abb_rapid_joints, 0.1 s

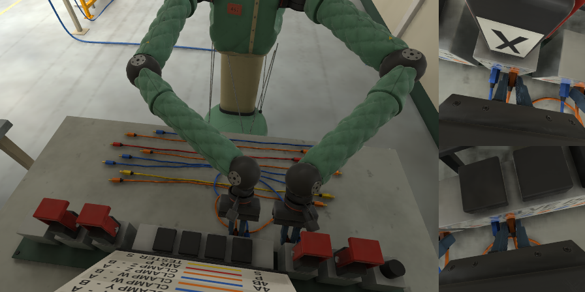R joints 80 11 -85 64 -125 70 -124, 1049 77 54, 50 1 -86, 3 -100 0, 17. L joints 88 35 -99 76 -114 59 -128, 1045 229 54, 50 2 -87, 3 -100 0, 17. Torso joints 624. Base. Camera 1254 53 764, -59 -8 -81, -15 99 1
T_ROB_R: MoveAbsJ [80.3,10.5,-85.3,64.0,-125.4,70.0,-123.5], vmax, fine, tool0;
T_ROB_R: g_MoveTo 16.9;
T_ROB_L: MoveAbsJ [88.0,34.9,-98.6,76.4,-113.5,59.2,-128.3], vmax, fine, tool0;
T_ROB_L: g_MoveTo 16.9;
Set_torso [623.9];
Set_base [0.0,0.0,0.0];

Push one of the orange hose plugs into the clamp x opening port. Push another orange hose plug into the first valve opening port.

T_ROB_R: MoveAbsJ [80.3,10.6,-85.3,64.1,-125.4,70.1,-123.4], vmax, fine, tool0;
T_ROB_R: g_MoveTo 30.9;
T_ROB_L: MoveAbsJ [88.0,35.0,-98.5,76.5,-113.5,59.3,-128.3], vmax, fine, tool0;
T_ROB_L: g_MoveTo 31.9;
Set_base [0.2,0.1,0.0];
